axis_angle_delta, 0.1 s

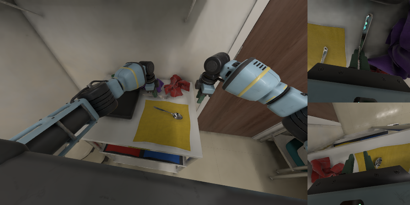R 592 -180 99, 0 0 -100, -100 2 0, 29. L 667 72 15, 0 -26 -97, 100 -4 1, 7. Base. Head 8 50. Camera 177 11 517, 64 9 -76, 15 -99 0

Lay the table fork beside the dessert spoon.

right position: -0.2 1.5 -0.5; rotation: 0.71 0.11 -0.70 2.2
left position: 0.0 0.3 0.8; gripper: 0.4
base: 0.0 0.0 0.0
